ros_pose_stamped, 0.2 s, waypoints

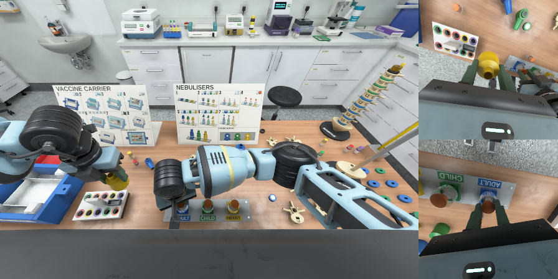R 309 101 70, -1 2 -100, -39 92 3, 28. L 346 282 197, 0 -1 -100, 13 -99 1, 43. Base. Head 0 50. Camera 169 0 592, 64 0 -77, 0 -100 0
right_pose: {position: {x: 0.3088, y: 0.1005, z: 0.0696}, orientation: {x: 0.198, y: -0.980, z: -0.012, w: 0.002}}
right_gripper: {position: 0.0277}
left_pose: {position: {x: 0.3455, y: 0.2820, z: 0.1973}, orientation: {x: 0.998, y: 0.067, z: -0.002, w: 0.004}}
left_gripper: {position: 0.0431}
base: {forward: 0.0000, left: 0.0000, turn_left: 0.000}
head: {pan: 0.000, tilt: 0.879}

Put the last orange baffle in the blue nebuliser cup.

right_pose: {position: {x: 0.3088, y: 0.1005, z: 0.0699}, orientation: {x: 0.198, y: -0.980, z: -0.012, w: 0.002}}
right_gripper: {position: 0.0397}
left_gripper: {position: 0.0338}
